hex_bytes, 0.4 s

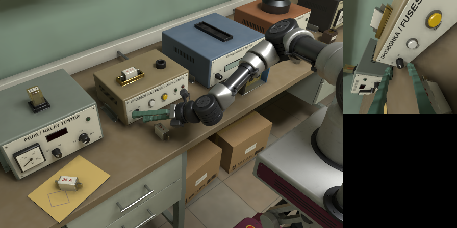R -111 715 805, -84 41 36, 54 73 43, 45. Camera 776, -1 66 75, 100 1 0

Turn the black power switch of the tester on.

9106A650E7FA7FC8066C5
